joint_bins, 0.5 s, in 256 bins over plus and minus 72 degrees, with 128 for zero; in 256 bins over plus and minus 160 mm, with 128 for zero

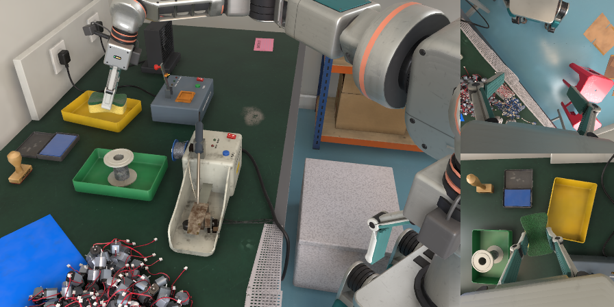R joints -19 94 31 70 -116 84 -9, 526 -832 129, 29 -19 -94, -53 -85 1, 43. L joints 129 26 -91 106 -102 114 -137, 479 92 274, 0 0 -100, 0 100 0, 144. Torso joints 189. Camera 843 213 723, -45 -66 -60, -82 57 0

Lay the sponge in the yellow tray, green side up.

93 142 131 90 165 106 140 75 130 128 128 128 129 128 128 255 125
